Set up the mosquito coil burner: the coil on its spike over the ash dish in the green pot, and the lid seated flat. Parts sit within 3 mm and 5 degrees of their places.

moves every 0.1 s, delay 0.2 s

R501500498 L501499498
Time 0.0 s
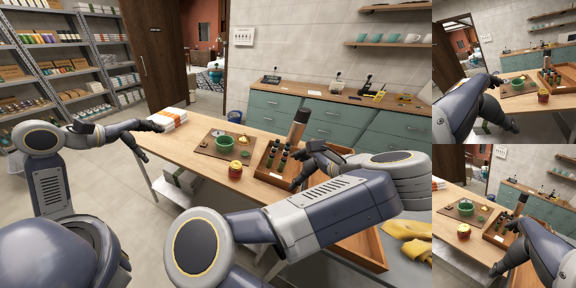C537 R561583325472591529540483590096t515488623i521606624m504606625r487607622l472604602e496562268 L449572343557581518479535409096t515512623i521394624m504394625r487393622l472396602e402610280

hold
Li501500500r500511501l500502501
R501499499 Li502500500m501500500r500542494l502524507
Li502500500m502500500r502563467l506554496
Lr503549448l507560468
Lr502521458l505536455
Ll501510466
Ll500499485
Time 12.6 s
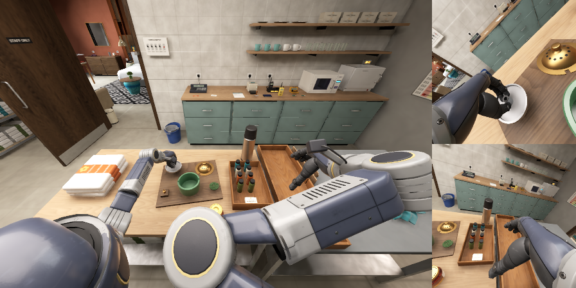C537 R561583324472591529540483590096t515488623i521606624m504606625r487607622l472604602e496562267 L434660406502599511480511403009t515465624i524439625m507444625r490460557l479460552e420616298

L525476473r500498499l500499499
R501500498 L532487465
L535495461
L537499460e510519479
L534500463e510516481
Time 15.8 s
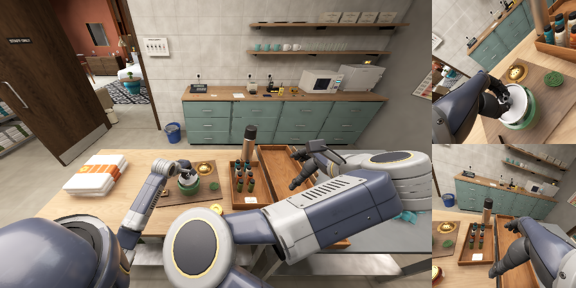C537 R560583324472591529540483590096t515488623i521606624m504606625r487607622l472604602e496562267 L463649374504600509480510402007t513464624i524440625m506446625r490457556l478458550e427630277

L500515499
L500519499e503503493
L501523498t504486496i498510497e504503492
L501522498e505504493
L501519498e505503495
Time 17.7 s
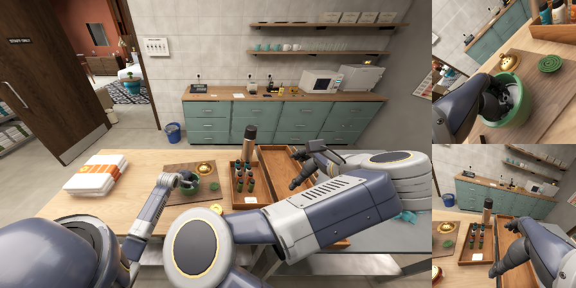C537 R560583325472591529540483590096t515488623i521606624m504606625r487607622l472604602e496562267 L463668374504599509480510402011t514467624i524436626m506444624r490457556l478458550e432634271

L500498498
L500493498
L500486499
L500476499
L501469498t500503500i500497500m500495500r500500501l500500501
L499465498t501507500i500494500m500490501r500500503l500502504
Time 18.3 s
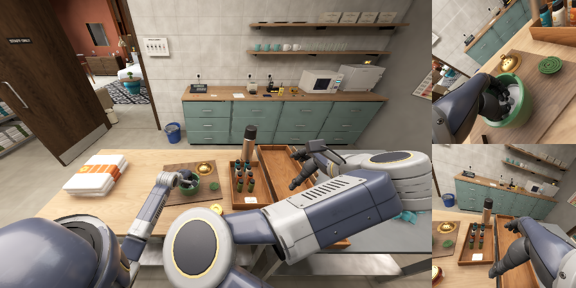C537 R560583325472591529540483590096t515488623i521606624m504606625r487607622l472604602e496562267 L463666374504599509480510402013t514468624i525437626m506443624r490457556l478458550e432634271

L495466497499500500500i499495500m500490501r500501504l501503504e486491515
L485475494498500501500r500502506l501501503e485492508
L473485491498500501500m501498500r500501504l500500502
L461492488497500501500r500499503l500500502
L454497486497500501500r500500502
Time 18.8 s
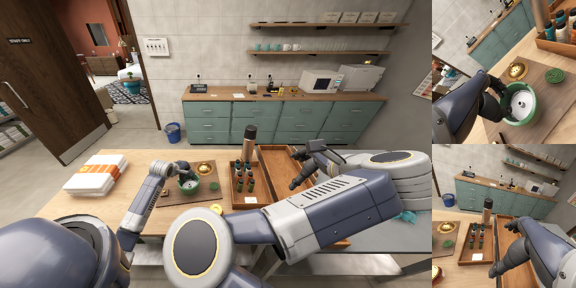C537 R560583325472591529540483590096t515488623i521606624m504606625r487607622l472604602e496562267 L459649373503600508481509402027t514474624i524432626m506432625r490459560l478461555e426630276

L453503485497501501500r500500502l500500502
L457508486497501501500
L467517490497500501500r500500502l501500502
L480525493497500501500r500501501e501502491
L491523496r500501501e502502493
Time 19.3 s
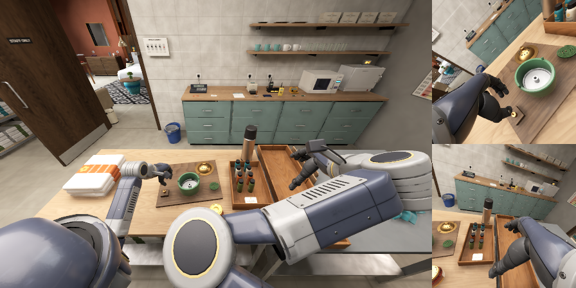C537 R560583325472591529540483590096t515488623i521606624m504606625r487607622l472604602e496562268 L436649366501600503480503402028t514474624i524432626m507432625r490459564l478460557e423630269

L497516498499500501500l500500501
L500507498
L501501499
L501499499
hold
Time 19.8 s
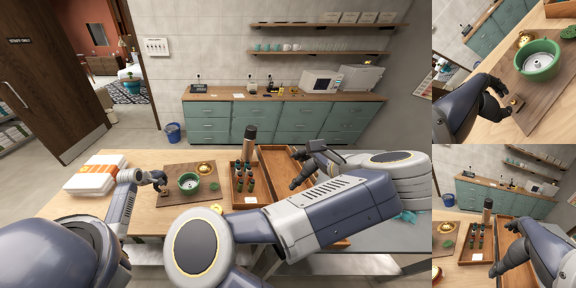C537 R561583325472591529540483590096t515488623i521606624m504606625r487607622l472604602e496562268 L430659365500600500479500402028t514474624i524432626m507432625r490460566l479461559e424631266

hold
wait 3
L501504499
L501510499
L502514499
L502515499501499501500
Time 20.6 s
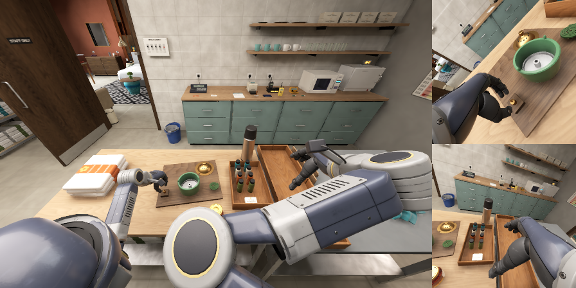C537 R560583325472591529540483590096t515488623i521606624m504606625r487607622l472604602e496562268 L430660365500600500480500402028t514474624i524432626m507432625r490460566l479461559e424632266

L501514498
L501510498
L501505499
hold
hold
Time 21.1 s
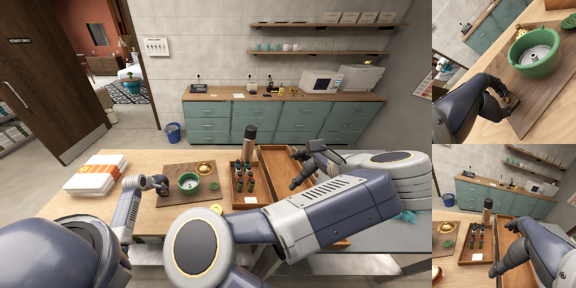C537 R560583325472591529540483590096t515488623i521606624m504606625r487607622l472604602e496562268 L430668365500600500480500402028t514474624i524432626m507432625r490460566l479461559e428633264

Lt501496500i500505500m500504500
Lt501495500i500506500m500505500
Lt500495500i500506500m500505500
Lt500496500i500506500m500505500
Lt500496500i500506500m500505500
Lt500495500i500507500m500505500
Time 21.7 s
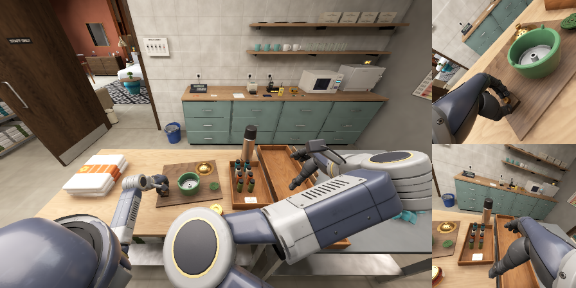C537 R560583325472591529540483590096t515488623i521606624m504606625r487607622l472604602e496562268 L430668365500600501480500402017t515470625i524438626m507437625r490460566l479461559e428633264

Lt500499500i500507500m500505500
Li500502499m500505500
Lm500506500
Lt500496499i499505498m500501499
Lt501491498i499507499m499501499r500500499l500500499
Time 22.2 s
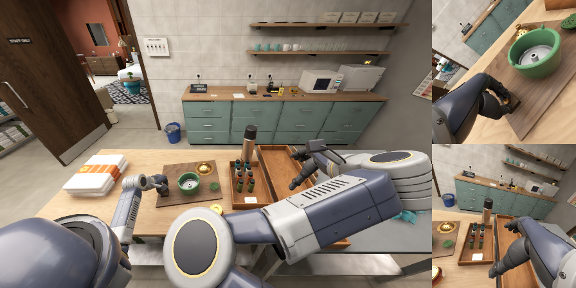C537 R560583325472591529540483590096t515488623i521606624m504606625r487607622l472604602e496562268 L430668365499600501480501402010t515469625i524444626m507445626r490460566l479461559e428633264

Lt501487497i498509498m499503498r500500497l500500497
L500500498t501486496i498509497m499505497l501500497
Lr500500497
Lr500500497l501499498
Lm500503499l500500498
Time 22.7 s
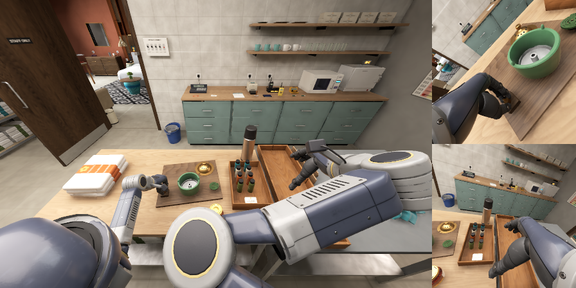C537 R560583325472591529540483590096t515488623i521606624m504606625r487607622l472604602e496562268 L430668365500600501480501402006t515467625i525445626m506446625r490460563l479461557e428633264

Lr500500497l500500498
L501499498l500500498
L501495498r500499497l500499498
L500488499i497510496l500499498
L500478499
L501470498r499499498l500499499
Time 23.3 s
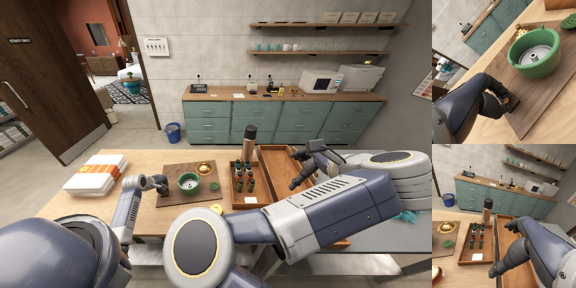C537 R560583325472591529540483590096t515488623i521606624m504606625r487607622l472604602e496562267 L431667365500600500480500402006t514466624i525445626m506446625r490460559l479460553e428633264

L506463500e483490512
L512459502
L523465506t503488496r500498499l500500499
L534476509
L543487512
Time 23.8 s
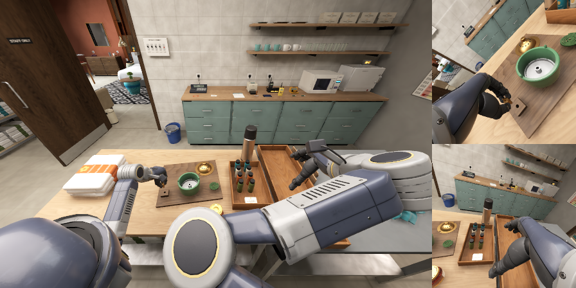C537 R560583325472591529540483590096t515488623i521606624m504606625r487607622l472604602e496562268 L432653365499600501480501402006t514466624i525445626m506446625r490458556l478458551e422630269

L547496512
L546501512
L540505510e506496519
L528513507
L516521504
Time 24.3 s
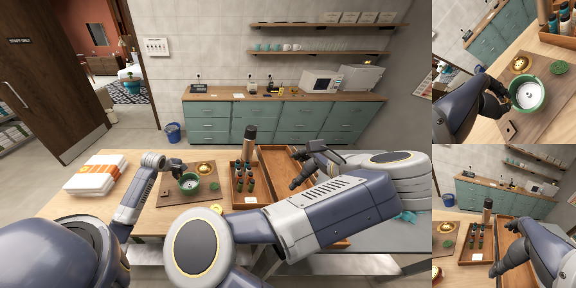C537 R560583325472591529540483590096t515488623i521606624m504606625r487607622l472604602e496562267 L455645372499600500480500402006t514466624i525445626m506447625r490457556l478458551e423627281

L507520500
L502514499
L500507498
hold
L501499499
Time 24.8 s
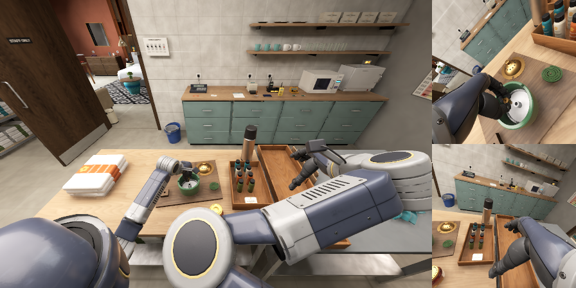C537 R560583324472591529540483590096t515488623i521606624m504606625r487607622l472604602e496562267 L463654374499600500480500402006t514466624i525445626m506447625r490457556l478458551e426628282

hold
Li497511496
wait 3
L502503498
L502507498
L502510498
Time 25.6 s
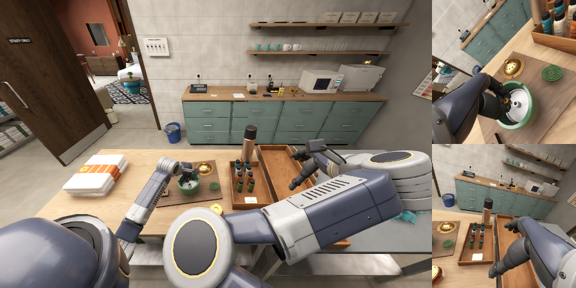C537 R560583324472591529540483590096t515488623i521606624m504606625r487607622l472604602e496562267 L463654375499600501480500402006t514466624i525445626m506447625r490457556l478458551e426628282

L502510499
L501510499
L500509498
L500508499
L500507499
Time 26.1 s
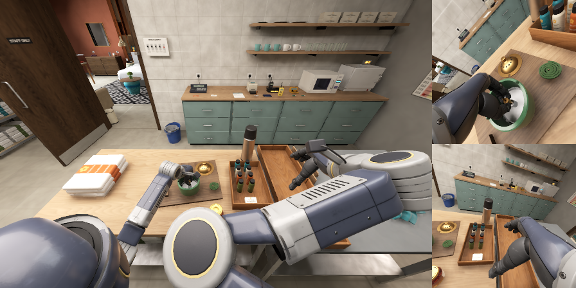C537 R560583324472591529540483590096t515488623i521606624m504606625r487607622l472604602e496562267 L464660374499600500480500402006t514466624i525445626m506447625r490457556l478458551e428630280

L501504499
hold
L501499499
hold
Lt503491498i497509497m500502499
Lt501497499i499503499m500501500
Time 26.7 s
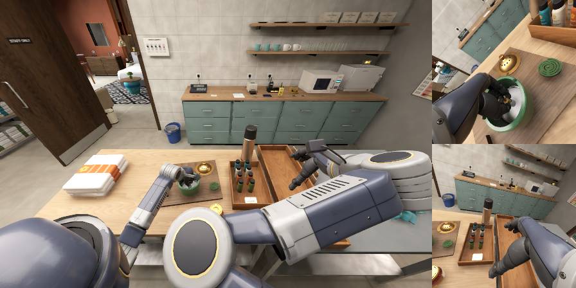C537 R560583324472591529540483590096t515488623i521606624m504606625r487607622l472604602e496562267 L464663375499600500480500402006t514466624i525445626m506447625r490457556l478458551e429630279

Lt500501500i500499500m500499500
Lt500502500i500498500m500497500
Lt500503500i500497500m500496500
Li500497500m500496500
hold
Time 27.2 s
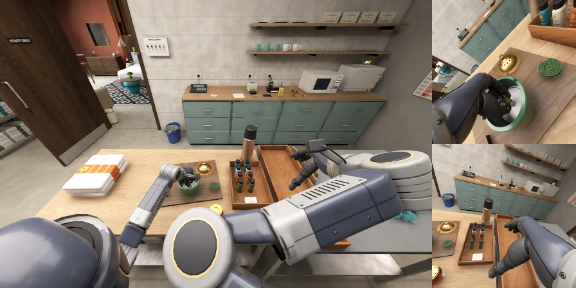C537 R560583324472591529540483590096t515488623i521606624m504606625r487607622l472604602e496562267 L464663375499600501480500402009t514469625i525443627m506445625r490457556l478458551e429630279

Lt500498500i500496499m500497500r500502504l501501504
L500498499t501497500i499497499m500497501l500501503
L500494499r500502507l501502505
L500487499t500502500i500496500m501495500r500501504l500501503
L501478498t500511500i500488500m501487500r500500504e492493509
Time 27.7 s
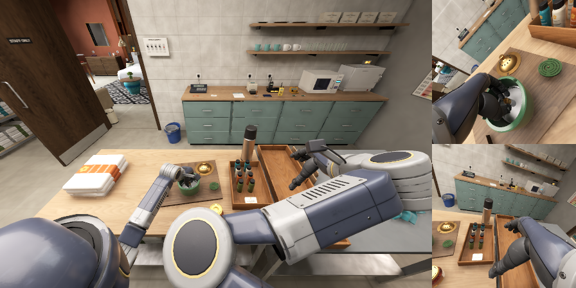C537 R560583324472591529540483590096t515488623i521606624m504606625r487607622l472604602e496562267 L464663375499600500480500402015t514469625i524439626m506440625r490458559l478459553e429630279

L502471498t500520500i500481500m500480500r500500502l500500502
L506470498500498500500t500521500i500480500m500480500r500500502
L514474498500497499500m500487500r500500502l501500502
L527483498501496500500
L539492498501495500500l501500501
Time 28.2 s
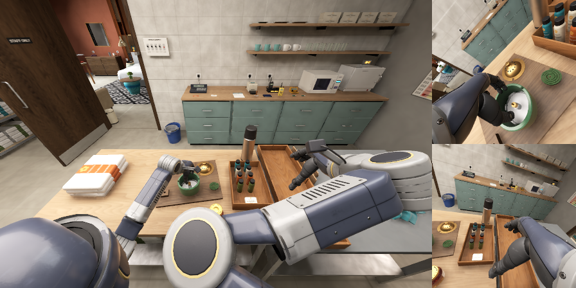C537 R560583324472591529540483590096t515488623i521606624m504606625r487607622l472604602e496562267 L465650375500600501482501402057t515489625i524417626m506417625r490459565l478461558e426627283

L547497498501495500500l500500501
L549500498501495500500e517494522
L545507497501494500500e517495519
L538514497501494500500
L526523497501495499500
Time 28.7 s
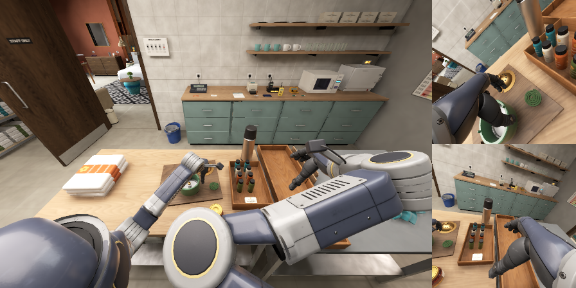C537 R560583324472591529540483590096t515488623i521606624m504606625r487607622l472604602e496562267 L487648374500600502491502400065t515493625i524414626m506414625r490459566l478461559e432625293

L514528498501496499500
L506523498501497500500
L502515498501498500500
L500507499
hold
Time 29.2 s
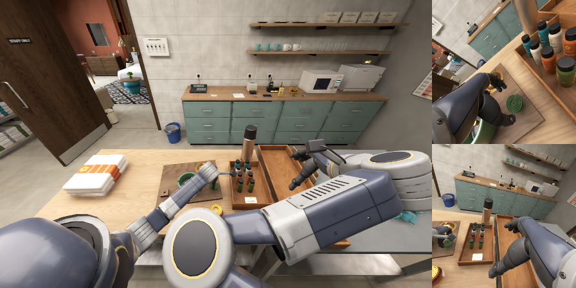C537 R560583324472591529540483590096t515488623i521606624m504606625r487607622l472604602e496562267 L497659374500600503500503400065t515493625i524414626m506414625r490459566l478461559e440627294

hold
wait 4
L500504499
L500509499
L500512499
L500513500
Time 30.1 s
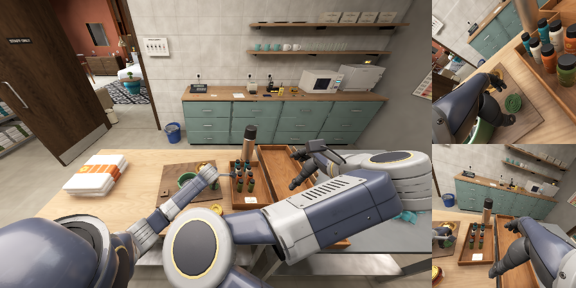C537 R560583324472591529540483590096t515488623i521606624m504606625r487607622l472604602e496562267 L497662374500600504500504400065t515493625i524414626m506414625r490459566l478461559e440628293

L500513499
L500510498
hold
L500500499
hold
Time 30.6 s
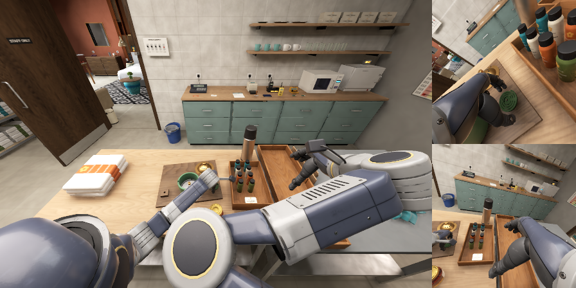C537 R560583324472591529540483590096t515488623i521606624m504606625r487607622l472604602e496562267 L497668374500600504500504400065t515493625i524414626m506414625r490459566l478461559e440629291

hold
L501499499t500496500i500504500m500505500
hold
Lt500496500i500504500m500505500
Lt500496500i500505500m500505500
Lt500496500i500505500m500505500
Lt500496500i500505500m500505500
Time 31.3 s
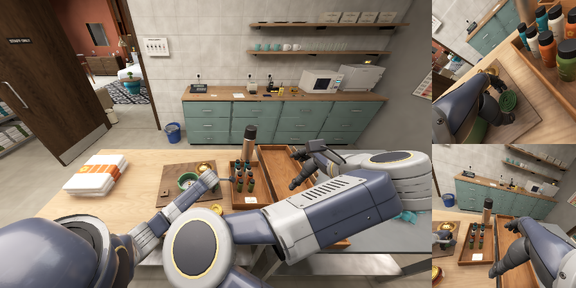C537 R560583324472591529540483590096t515488623i521606624m504606625r487607622l472604602e496562267 L497669374500600504500504400057t515490625i524418626m506418625r490459566l478461559e440629291

Lt500501500i500501500m500505500
Lt500497499i499502499m500502499
Lt501492499i499504499m500503499r500500497l501500498
Lt501490499
Li500505500m500505499r500500497l501500497
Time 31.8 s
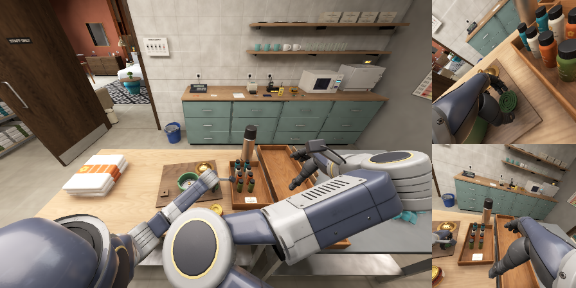C537 R560583324472591529540483590096t515488623i521606624m504606625r487607622l472604602e496562267 L497669374500600504500504400050t515487624i524422625m506423625r490459566l478461559e440629291

Lt500491499r500500497
Ll500500498
Lr500500497l500500498
hold
L500496498r500499497l500499498
L500491498
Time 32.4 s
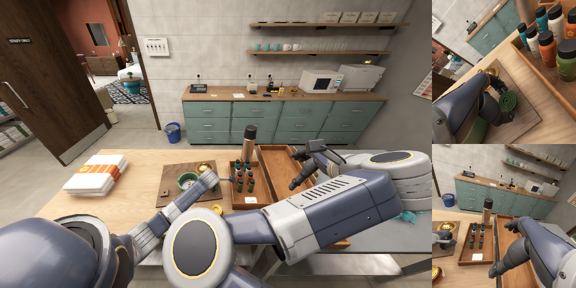C537 R560583324472591529540483590096t515488623i521606624m504606625r487607622l472604602e496562267 L497669374500600504500504400048t515486624i524422625m506423625r490459561l479460555e440629291

L500483499r500499497l500499498e497494509
L501474499
L498466498
L494460498500501500500r499499499l500499499
L484462499501502500500
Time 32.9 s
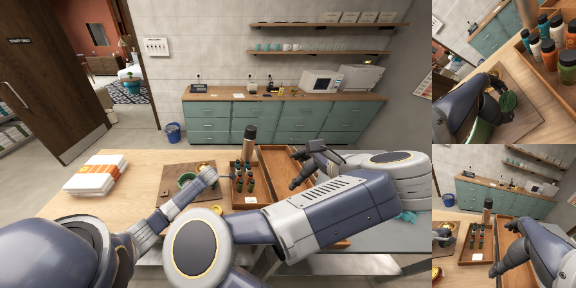C537 R560583324472591529540483590096t515488623i521606624m504606625r487607622l472604602e496562267 L497664374500600504500504400048t515486624i524422626m506423625r490458557l478459552e439627293

L471470499501502501500
L460481498501502501500e481500489
L453491498e479504481
L453497498501501500500e483505478
L458499499501501500500e487505480
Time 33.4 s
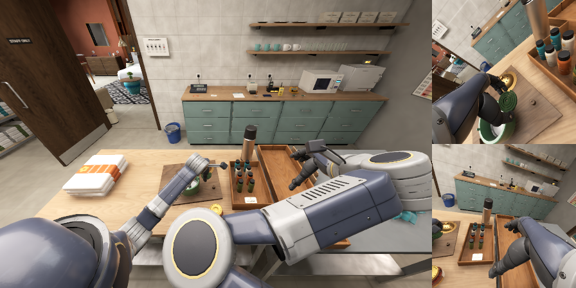C537 R560583324472591529540483590096t515488623i521606624m504606625r487607622l472604602e495562267 L485645374500600506497506400048t515486624i524422626m506423625r490458556l478458551e433626292

L467500499
L479500499500501500500
L489499499
hold
hold
